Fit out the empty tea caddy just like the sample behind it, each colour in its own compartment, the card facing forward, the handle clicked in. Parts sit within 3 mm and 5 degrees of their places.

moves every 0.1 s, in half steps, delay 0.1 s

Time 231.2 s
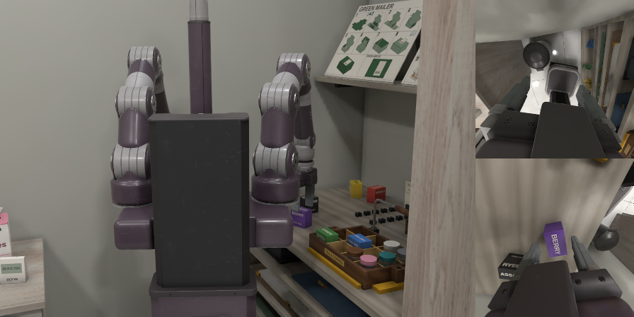C512 R549632655499600500429500430064e536514621 L431616671500600499600500501094e428508624

R496514498
R500504498
hold
hold
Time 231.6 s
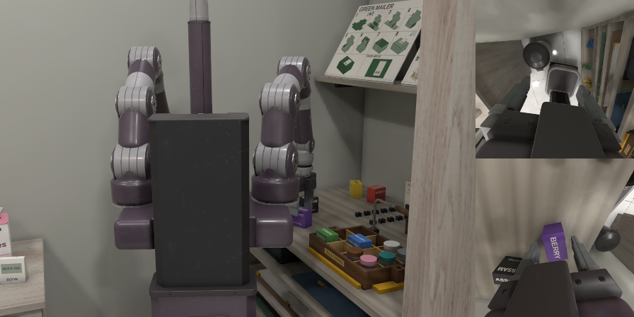C512 R549635655499600500429500430064e536517623 L431616671500600499600500501094e428508624

R500498498500500500473
hold
hold
hold
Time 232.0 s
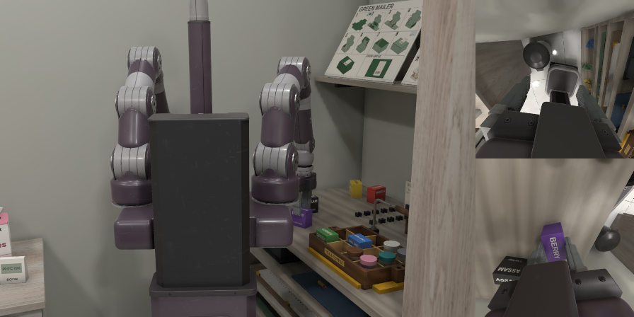C512 R549635655499600500429499430039e537517623 L431616671500600499600500501094e428508624

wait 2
R498482498
R500462498
R503438492500494500500
R508424481500482500500
